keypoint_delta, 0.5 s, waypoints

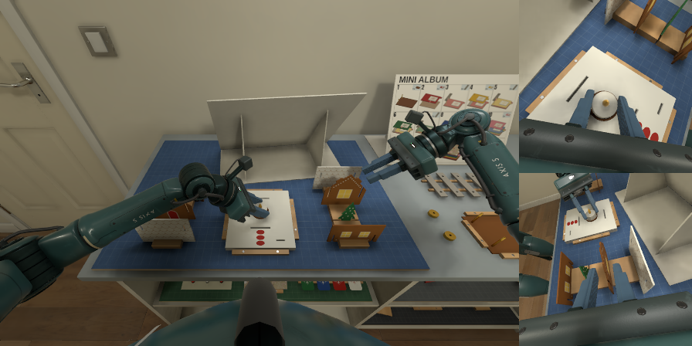R 280 366 391, -77 63 -2, 0 3 100, 24. L 3 458 356, 63 74 26, 38 0 -92, 36. Base. Head 0 43. Camera 501, 0 68 73, 100 0 0

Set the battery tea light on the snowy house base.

R470523497502503501502503501 L500500500506500485494500515 B500500500 E501500
